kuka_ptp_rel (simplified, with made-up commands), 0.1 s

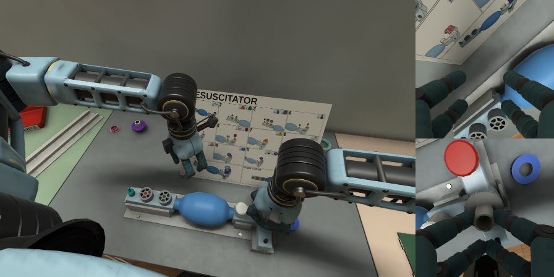R joints 92 25 -101 122 -94 80 12, 322 -28 105, 0 0 -100, -9 -100 0, 15, tips 18 -16 130, 19 15 131, -19 6 127, -19 -5 127. L joints 100 63 -105 131 -91 82 -52, 362 200 131, 0 0 -100, -50 -86 0, 38, tips 18 27 131, 19 -27 131, -19 -27 131, -19 27 131. Torso joints 669. Base. Camera 123 33 584, 58 27 -77, 42 -91 0

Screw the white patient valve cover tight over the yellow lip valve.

R: GRIP(17.0)
R: SET_thumb({thumb_x -0.1, thumb_y -3.2, thumb_z 0.0})
R: SET_index({index_x 0.0, index_y 1.2, index_z 0.1})
R: SET_middle({middle_x 0.0, middle_y 3.1, middle_z 0.0})
R: SET_ring({ring_x 0.0, ring_y -1.1, ring_z 0.0})
L: GRIP(38.5)
